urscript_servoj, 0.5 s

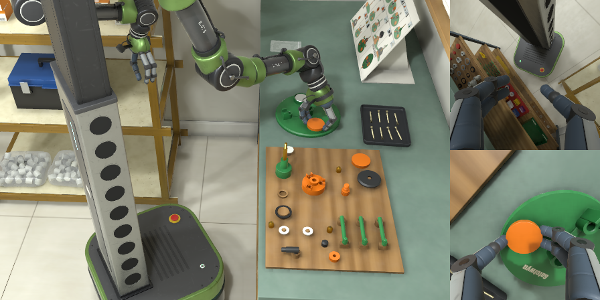R joints -10 15 62 -40 -71 -93, 558 -198 879, 0 2 -100, -41 91 2, 48, tips 0 -35 144, 12 31 146, -12 30 145. L joints -5 -48 128 -15 -95 -75, 115 191 962, -9 -39 -91, -24 90 -36, 50, tips 0 34 145, 12 -33 146, -12 -33 146. Torso joints 825. Base. Camera -351 -1330 2118, 33 64 -69, 89 -46 -1
servoj([-0.1803, 0.2587, 1.0902, -0.7004, -1.2391, -1.6160]) # right
rq_move(158) # right
set_thumb([0.000, -0.035, 0.144]) # right
set_index([0.012, 0.031, 0.146]) # right
set_middle([-0.012, 0.030, 0.145]) # right
servoj([-0.0928, -0.8416, 2.2340, -0.2603, -1.6540, -1.3047]) # left
rq_move(154) # left
set_thumb([0.000, 0.034, 0.145]) # left
set_index([0.012, -0.033, 0.146]) # left
set_middle([-0.012, -0.033, 0.146]) # left
set_torso([0.825])
set_base([0.000, 0.000, 0.0000])

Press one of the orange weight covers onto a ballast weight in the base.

servoj([-0.1847, 0.2512, 1.1113, -0.7004, -1.2597, -1.6235]) # right
rq_move(142) # right
set_thumb([0.000, -0.039, 0.144]) # right
set_index([0.012, 0.035, 0.146]) # right
set_middle([-0.012, 0.034, 0.145]) # right
servoj([-0.0928, -0.8432, 2.2371, -0.2604, -1.6555, -1.3051]) # left
set_thumb([0.000, 0.034, 0.146]) # left
set_base([0.000, 0.000, 0.0003])
